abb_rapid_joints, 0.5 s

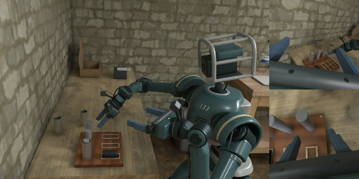R joints 71 50 -65 114 49 -83 -120, 549 -208 100, 64 1 -77, -2 -100 -2, 66. L joints 46 29 12 127 -103 83 0, 449 198 357, 68 -73 -7, -73 -68 -3, 110. Torso joints 296. Base. Camera 664 903 780, -23 -89 -40, -97 23 6
T_ROB_R: MoveAbsJ [71.0,49.7,-65.1,113.7,49.0,-82.9,-120.2], vmax, fine, tool0;
T_ROB_R: g_MoveTo 66.4;
T_ROB_L: MoveAbsJ [45.6,29.5,11.8,127.0,-103.4,83.0,-0.3], vmax, fine, tool0;
T_ROB_L: g_MoveTo 110.0;
Set_torso [296.3];
Set_base [0.0,0.0,0.0];

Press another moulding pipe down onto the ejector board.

T_ROB_R: MoveAbsJ [61.6,72.2,-61.0,113.9,43.8,-50.1,-131.1], vmax, fine, tool0;
T_ROB_L: MoveAbsJ [45.6,29.5,11.7,127.0,-103.4,82.9,-0.3], vmax, fine, tool0;
Set_base [-0.1,-0.1,0.0];
